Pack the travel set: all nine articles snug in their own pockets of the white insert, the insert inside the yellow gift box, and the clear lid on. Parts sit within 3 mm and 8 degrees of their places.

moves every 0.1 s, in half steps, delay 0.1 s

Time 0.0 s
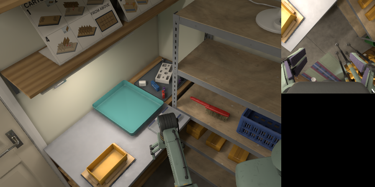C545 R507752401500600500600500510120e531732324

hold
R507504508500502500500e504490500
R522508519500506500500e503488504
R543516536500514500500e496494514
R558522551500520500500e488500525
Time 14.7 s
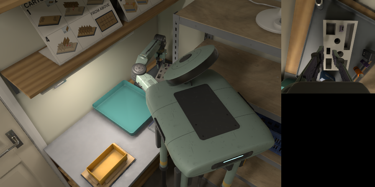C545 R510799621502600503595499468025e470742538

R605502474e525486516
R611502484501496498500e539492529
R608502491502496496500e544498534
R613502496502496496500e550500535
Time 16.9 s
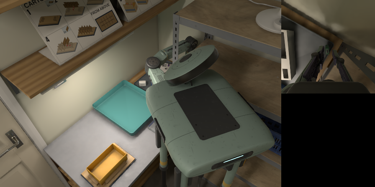C545 R568802614507600507598495480025e494741552

R500530500502494501483
R500520500
R500510500500500500500
hold
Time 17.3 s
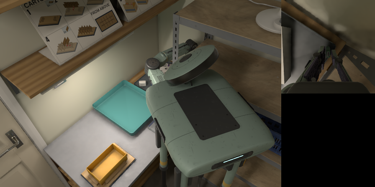C545 R568807614506599508599495484014e494743552

hold
R500482500
R500460500e503476495
R500440500e505466494
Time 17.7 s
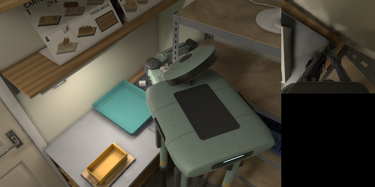C545 R568805614506599508599495484012e494743552

R498436499e503468493
R481454498500502500500e491480491
R458476496e470488484
R428488493500504500500e447492473
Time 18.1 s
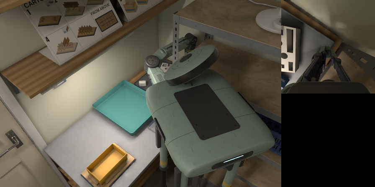C545 R565794614506599508598495483012e493737550

R405490491499506502500e433494464
R397492489499508502500e429498458
R392496489499508502500e432502457
R390498490499506502500e435502454
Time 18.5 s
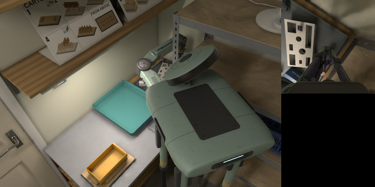C545 R545792612506599509598496479012e480736543

R392498491499506502500e442502455
R389498492501506503500e444504454
R391500493501508503500e449506454
R391502497499508502500e456508457
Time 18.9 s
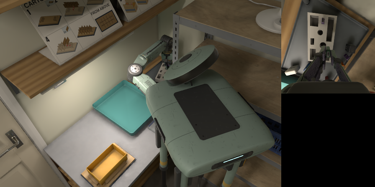C545 R521791610505599509597497474012e467736533

R395504503498506504500e466508464
R411504520500506504500e484506483
R441502536501506503500
R497502543501506503500
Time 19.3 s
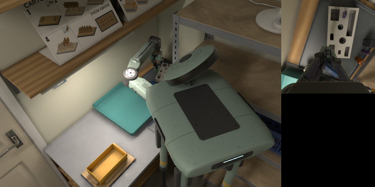C545 R501792612504600508595499469012e460738526

R547504540501506503500
R559504530
R542502518501502503500
R520502509
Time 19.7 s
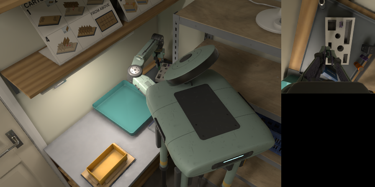C545 R508793620503600508594500466012e466740533

R511502505
hold
hold
R501500498
hold
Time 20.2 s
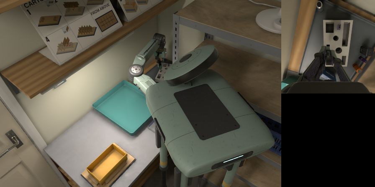C545 R510793621503600508594500465012e468740535

hold
hold
R500512500e499498497
R500524500
R500526500503500499500
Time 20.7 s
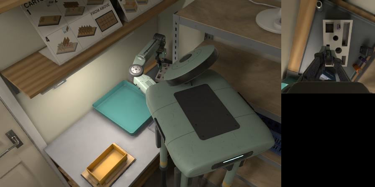C545 R510794620503600508594500465012e468740535

R500522500
R500518500
R502518501
R500522500
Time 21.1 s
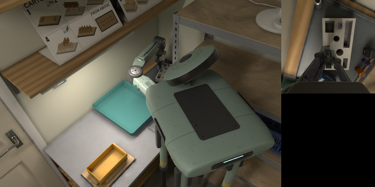C545 R510799620503600509594500466012e467742535

R500526500
R500528500
R500524500
R500516500
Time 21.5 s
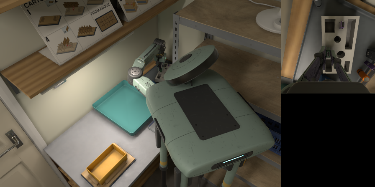C545 R510804620503600509594500466012e466745535

hold
hold
R500502500500500500510
R500502500500500500506
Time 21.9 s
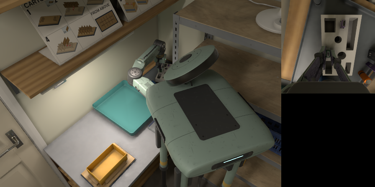C545 R510806620503600509594500466012e466746535

R500502500
hold
R500488500e504488502
R500468500e504478500
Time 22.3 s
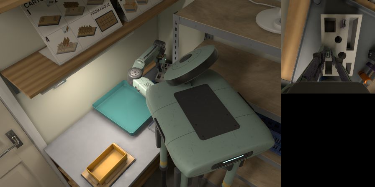C545 R510806620503600509594500466018e466747535

R492462494499502502521e499478493
R475476484497508501500e486488482
R452488471497516501500e471492468
R431494454499522502500
